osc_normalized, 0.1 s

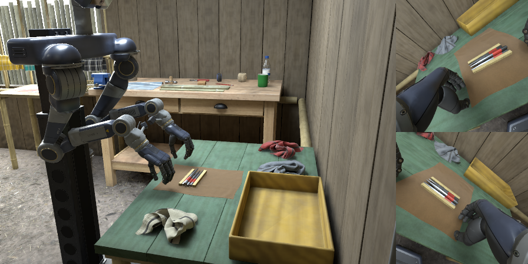R 338 -88 43, 2 7 -100, 100 0 2, 30, tips 15 24 125, 21 69 125, 4 69 125, -12 70 122, -28 72 110. L 341 128 45, 2 -7 -100, -100 0 -2, 30, tips 15 -25 124, 21 -69 125, 4 -70 125, -12 -70 121, -28 -72 109. Base. Camera 776 -1149 580, -26 92 -30, 97 26 -2

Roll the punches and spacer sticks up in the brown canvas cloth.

[-0.003, -0.002, -0.010, 0.000, 0.000, 0.000, 0.37, 0.000, 0.000, 0.000, 0.000, 0.000, 0.000, 0.000, 0.000, 0.000, 0.000, 0.000, 0.000, 0.000, 0.000, 0.000, -0.001, -0.010, -0.010, 0.000, 0.000, 0.000, 0.38, 0.000, 0.000, 0.000, 0.000, 0.000, 0.000, 0.000, 0.000, 0.000, 0.000, 0.000, 0.000, 0.000, 0.000, 0.000, 0.000, 0.000, 0.000]
